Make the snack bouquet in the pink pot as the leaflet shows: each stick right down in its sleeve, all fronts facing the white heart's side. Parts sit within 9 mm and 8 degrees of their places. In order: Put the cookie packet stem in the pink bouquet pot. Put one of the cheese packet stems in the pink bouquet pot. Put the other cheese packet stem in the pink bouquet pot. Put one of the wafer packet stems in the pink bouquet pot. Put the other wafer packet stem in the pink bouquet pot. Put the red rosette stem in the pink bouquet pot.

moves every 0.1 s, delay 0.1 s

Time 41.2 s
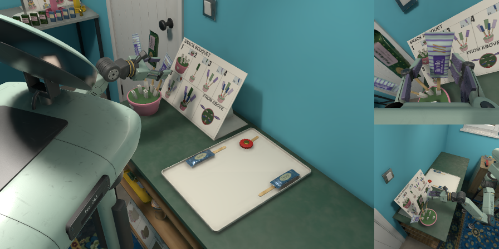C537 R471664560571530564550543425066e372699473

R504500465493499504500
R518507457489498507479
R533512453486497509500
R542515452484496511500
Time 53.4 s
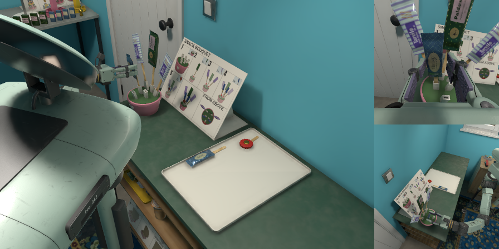C537 R438678582582512556557484420052e380716470

hold
R498500499
R494499496
R490499490501500501500
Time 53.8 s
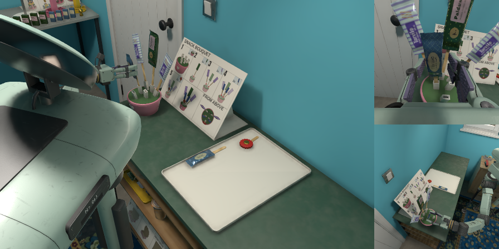C537 R437678581582512556557484420052e379716469

R487499482503501504500
R492500474508502512500
R505503467514505522500e491505486
R519507463519508529492e492503488
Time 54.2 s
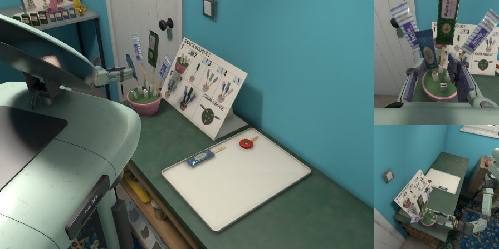C537 R435678571581520555556504417052e375718464

R528509461522511533500
R532510461523513535500
R534510462522515535500
R535510462521518534500
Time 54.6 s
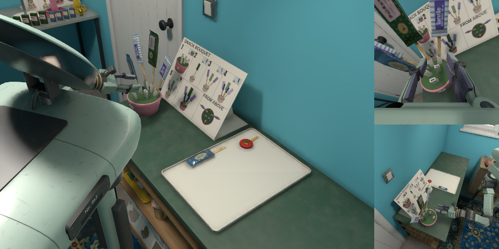C537 R447682554575541552526554420044e371716460

R535511462521521534500
R535511462520523533500
R535510463518524532500
R536510463518526532500
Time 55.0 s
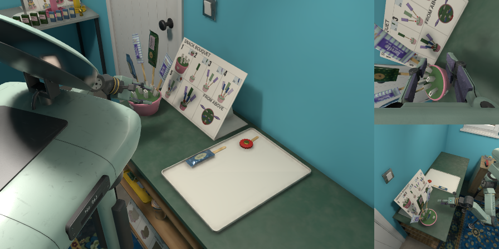C537 R462687537566560545470576442044e368707464

R536510463517528531500
R535511464514529529500
R536511463513530528500
R536510463512532527500
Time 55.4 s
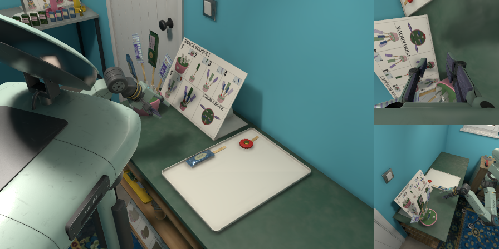C537 R477691521552577536422561484044e371690476

R536510463510534526500e528464534
R536511464509535525500e535466534
R536511464507536524500e541466533
R536511463505537523500
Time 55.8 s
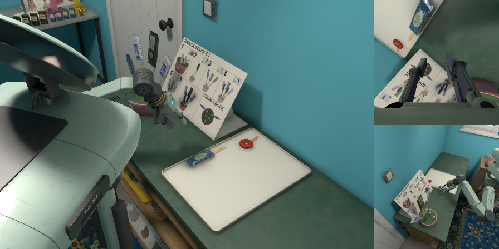C537 R493696505536590525410526536044e386674490

R536512464504538521500
R533514468502535517500
R528515474501529514500
R518514484500519509500
